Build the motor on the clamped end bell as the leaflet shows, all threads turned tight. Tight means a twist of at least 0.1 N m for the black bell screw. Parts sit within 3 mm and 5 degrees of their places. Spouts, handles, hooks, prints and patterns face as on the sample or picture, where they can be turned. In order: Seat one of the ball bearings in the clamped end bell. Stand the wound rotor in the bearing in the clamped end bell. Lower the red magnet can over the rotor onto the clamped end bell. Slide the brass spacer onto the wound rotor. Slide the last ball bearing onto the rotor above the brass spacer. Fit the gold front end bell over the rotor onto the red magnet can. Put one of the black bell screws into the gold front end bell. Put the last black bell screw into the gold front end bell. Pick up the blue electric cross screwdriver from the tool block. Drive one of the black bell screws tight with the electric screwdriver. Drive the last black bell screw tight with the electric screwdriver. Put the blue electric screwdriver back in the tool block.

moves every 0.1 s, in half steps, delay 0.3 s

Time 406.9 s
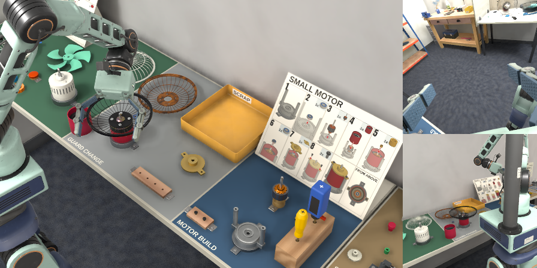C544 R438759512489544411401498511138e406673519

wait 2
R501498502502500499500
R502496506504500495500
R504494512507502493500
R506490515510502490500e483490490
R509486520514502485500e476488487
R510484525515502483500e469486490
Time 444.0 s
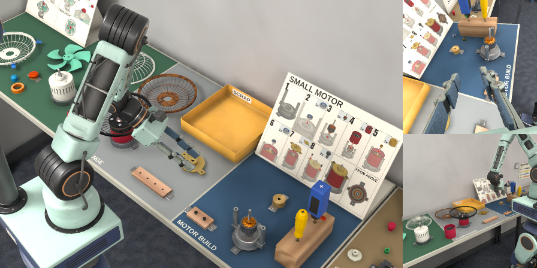C544 R483804544573566484480499402048e455680518

R414498586500484500507e470526552
R408502585500482500500e467530554
R407504584500480500507e464532554
R408506581501482502500
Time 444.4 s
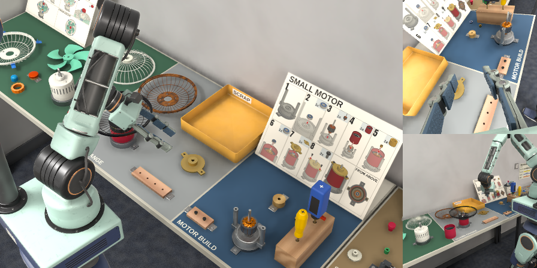C544 R464803564574567493492499400061e449685529

R409508580501482502508
R408508578502482499500
R404510576502480499508e451540549
R402514573501480502500e452542543
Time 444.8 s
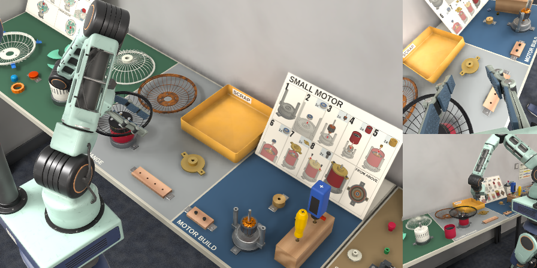C544 R446804579574567502504499400073e441692541

R403516570501482502508e447544539
R400518570501482502500e440546537
R397518569501480502507e438546533
R399520565501480502500e434548528
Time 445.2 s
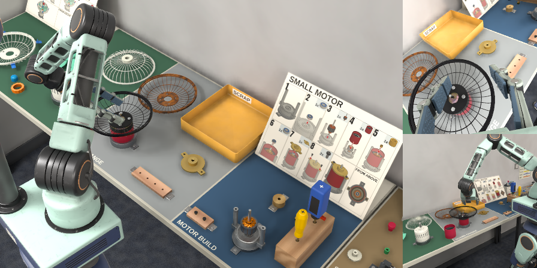C544 R423807597573567513518499402088e429702551

R400524562503480501506e432550525
R406530558503482501500e434552521
R411538554501482502503e437556517
R432550542501486502500e449556514
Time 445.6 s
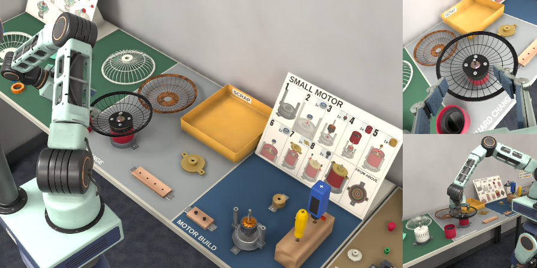C544 R403811610571567522530499405099e415713558

R454560529501490502500e462554512
R477556516e477544509
R493544507503496501500
R501522502
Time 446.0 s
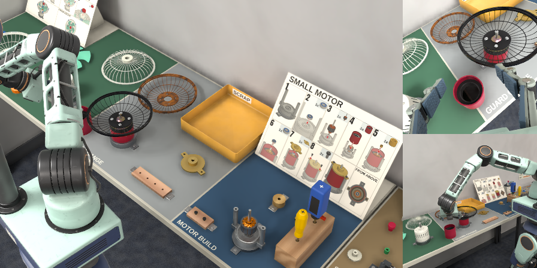C544 R387823619568567528539499408102e402726562

R500508500
hold
hold
R502510503
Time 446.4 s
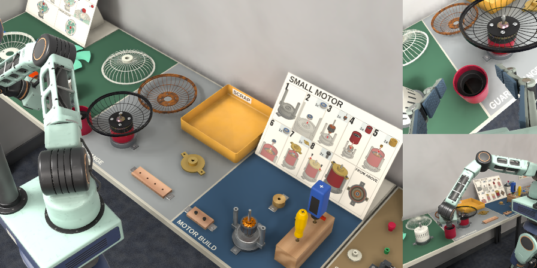C544 R387827620568567530540500408102e400730562

R503520505
R505530507
R506534508
R507530507
R508522504
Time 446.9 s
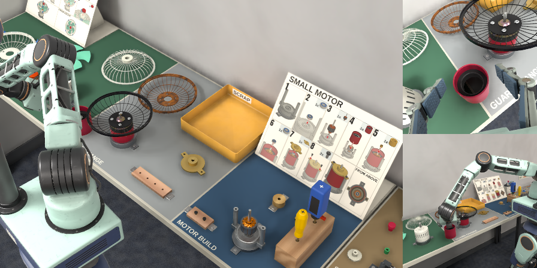C544 R387831621568567530540500408102e400733563

R504510502
R501502502
R500500500498500501460
R500500500498500501460
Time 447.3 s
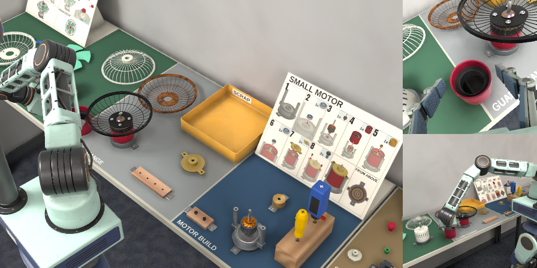C544 R389836622568567530540500408102e400736563

R500500500500500500460
R500500500500500500460
R500500500500500500460
R500500500500500500490
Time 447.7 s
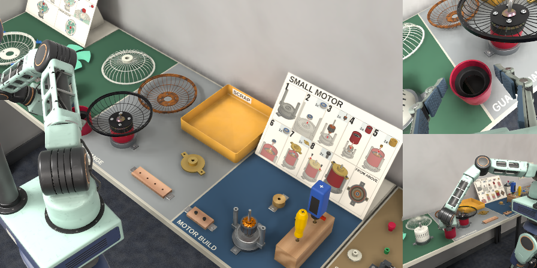C544 R389836622568567529540500408086e400736563

R500500500500500500490
R500500500500500500490
hold
hold
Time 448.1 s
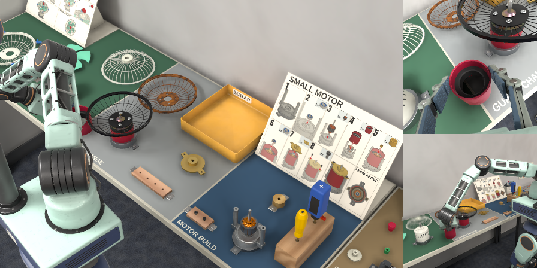C544 R389836622568567529540500408079e400736563

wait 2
R493484497
R485464493
R476434490e500464493
R471412483e498452490
R477396474502502499500e503436483
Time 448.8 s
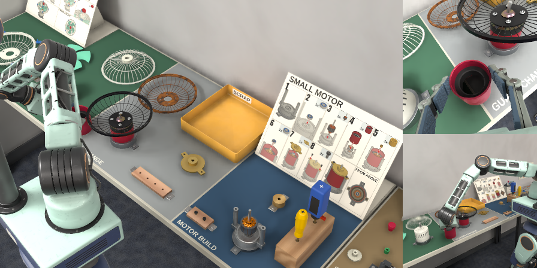C544 R387831621568568529540500408079e400733563

R487388463502504499500
R512390450499508498500
R539402441499512498500
R565418436499516498500e557424470
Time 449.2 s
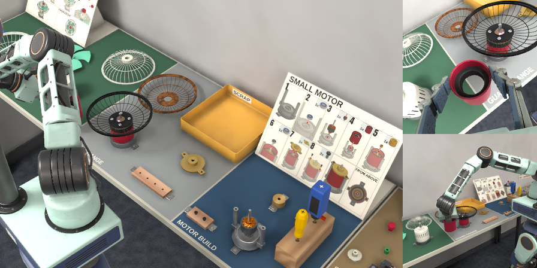C544 R383809615568567529539500408079e401720559

R578434434499516498500e565430467
R590442433499516498500e566432462
R593448431499518498500e563434454
R594452428499518498500e560436449
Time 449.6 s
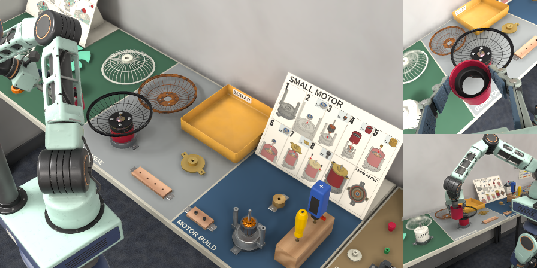C544 R396793601570568522530500405079e412702552

R595456427499518498500e557438441
R598460427500518500500
R598462427499518498500
R597466426499520498500
